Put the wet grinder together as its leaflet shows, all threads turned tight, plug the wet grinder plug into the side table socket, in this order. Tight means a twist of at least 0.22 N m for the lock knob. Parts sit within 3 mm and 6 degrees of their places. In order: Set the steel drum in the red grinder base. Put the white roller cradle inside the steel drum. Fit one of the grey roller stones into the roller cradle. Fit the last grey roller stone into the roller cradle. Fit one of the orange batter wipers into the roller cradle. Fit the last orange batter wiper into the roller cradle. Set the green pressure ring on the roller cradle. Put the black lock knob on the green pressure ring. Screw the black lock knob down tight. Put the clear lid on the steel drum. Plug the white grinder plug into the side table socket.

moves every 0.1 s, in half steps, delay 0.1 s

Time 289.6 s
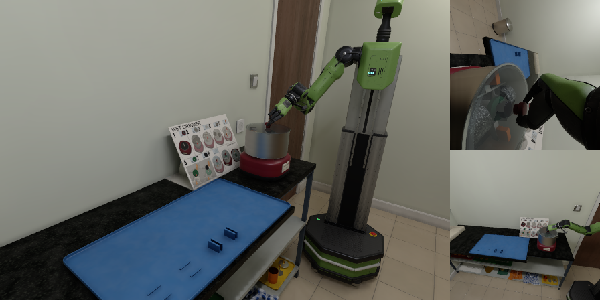C519 R558575577434573518472498404017t514524624i515568625m507545563r490543556e622564654

R500478500500502500500t500497500i501503500
R500452504500504502500t500496500i500505500m500500501
R499434510499506504500t500496500i499505500m500499504r500498504
R499440524497504508500t500490500i499511500m500498507r500499505
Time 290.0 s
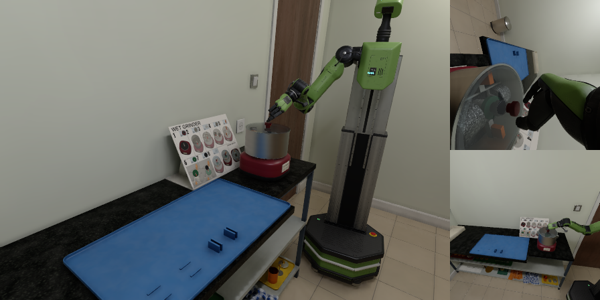C519 R558568577433572520470498405023t515520624i516572625m507545564r490543556e621563653

R498458534497502510500m500498508r500499505
R499480528499502508500i500507500m500500506r500499505
R499492512m500500504r500499504
Rr500499504
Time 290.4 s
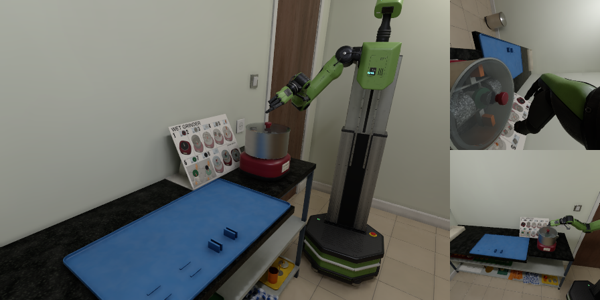C519 R558561583430568520468495405036t514512624i515582625m507543572r490541563e617560658

R500500498500500500500r500499502
R493504505500500502500
R467518528499504504500
R440534554499508508500
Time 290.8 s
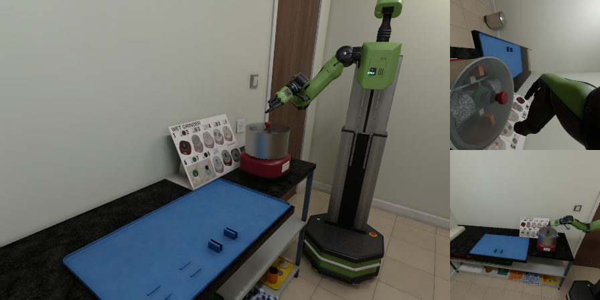C519 R557561583429567520468494405037t515511624i515582625m507543574r490540566e617560659

R430540569499508510500
R433536577501506510500
R442532582501502510500
R448532585503496510500
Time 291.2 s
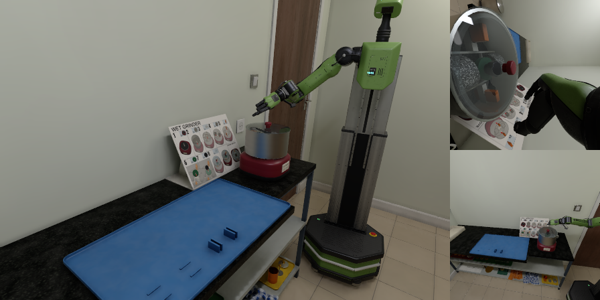C519 R543569598426562524463492407037t515511624i515582625m507543574r490540566e612553675

R460538587505488507500
R474546582506482499500
R492560569505478489500
R507574558502478480500
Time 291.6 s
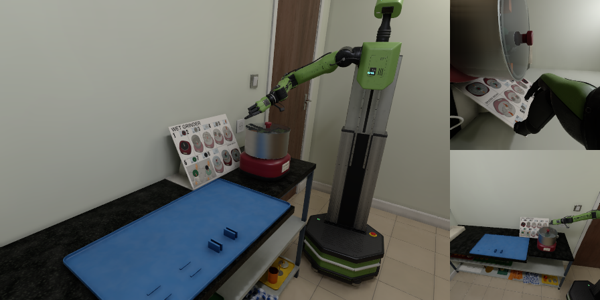C519 R535577616422560519473494404037t515511624i515582625m507543574r490540566e605534695

R517586552497482474500
R521588554492486471500
R523588556490490469500
R525586557486492469500
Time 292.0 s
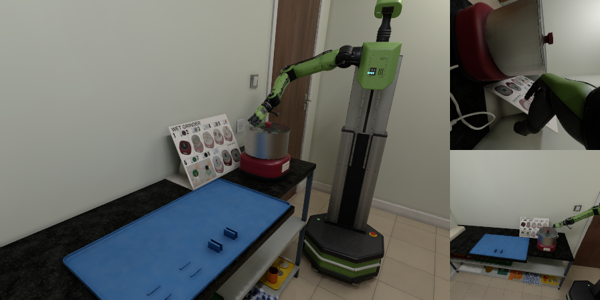C519 R539595626433574507484495401037t515511624i515582625m507543574r490540566e604523702

R529586557484496472500
R535584556483500474500
R541580555481502474500
R541572551481502478500
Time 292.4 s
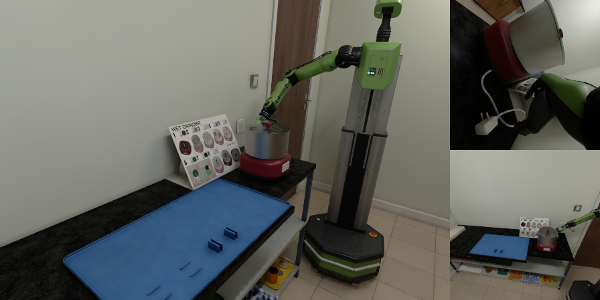C519 R546614637448585496484486402037t515511624i515582625m507543574r490540566e610529706

R526542531488502487500
R511514509
hold
R502500498500500500500
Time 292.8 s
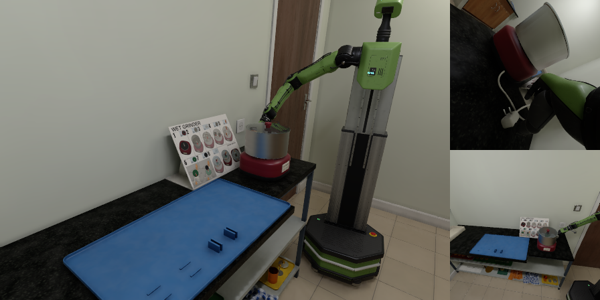C519 R551622643455589490482480404037t515511624i515582625m507543574r490540566e615535708

R500498500
hold
R498500500500502500500
R494512501500512500500
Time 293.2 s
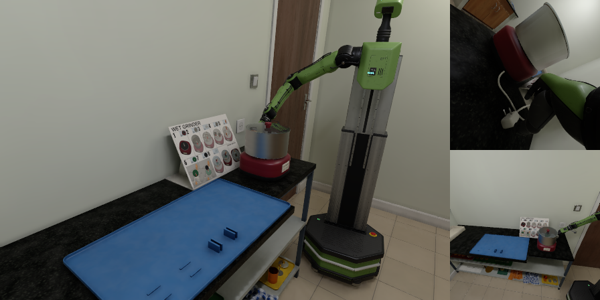C519 R551622643455589490482480404037t515511624i515582625m507543574r490540566e615535708

R488522501500520500500
R486526502500524500500
R484526500500524500500
R484528498500522502500
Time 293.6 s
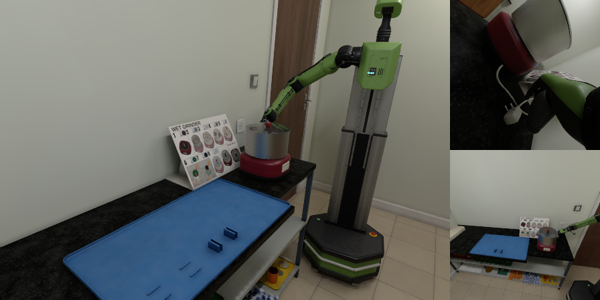C519 R549625643455589495471480407037t515511624i515582625m507543574r490540566e618540706

R484530498500520502500
R486526500500516500500
R490520499500512500500
R494514499
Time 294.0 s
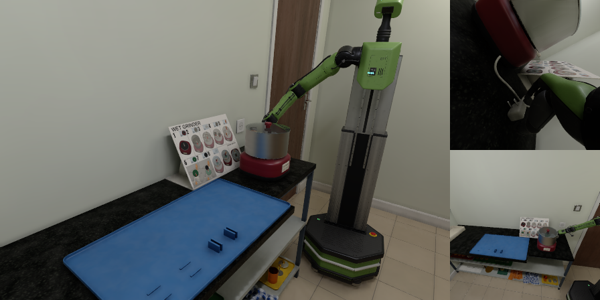C519 R545632643454589502457480412037t515511624i515582625m507543574r490540566e621548701

R496508499500504500500
R498504500
hold
hold
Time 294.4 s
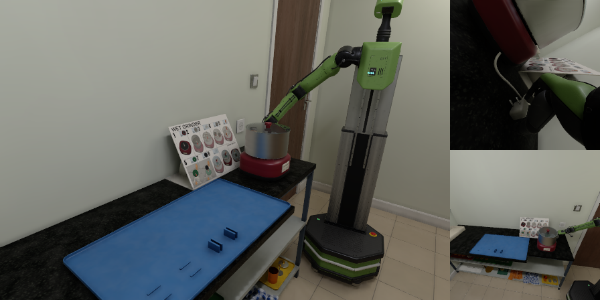C519 R544633643455589503454480413037t515511624i515582625m507543574r490540566e622550699

R500500498t500501500i500499500
Rt500505500i500495500
hold
Rt500505500i500495500
Rt500504500i500495500
Ri500495500
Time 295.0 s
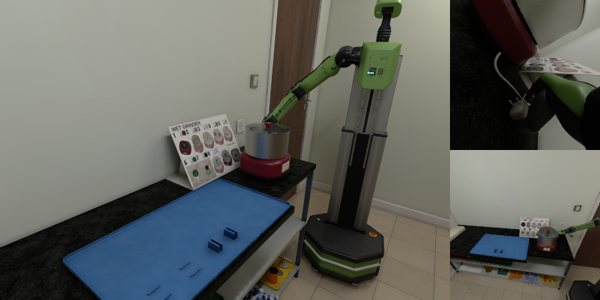C519 R544633643454589503454480413031t515515624i515578625m507543574r490540566e622551699

Rt500504500i500499500
Rt500504500i500501500
Rt500504500
Rt500502500i500495500
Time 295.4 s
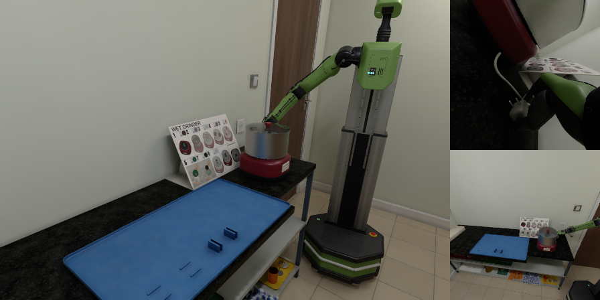C519 R544633643454589503454480413024t515520624i515575625m507543574r490540566e622551699

Rt501505499i501491499m500500497r500500498
Rr500500497
Rt501508499i501492499m500500497r500500497
Rm500500497r500500497
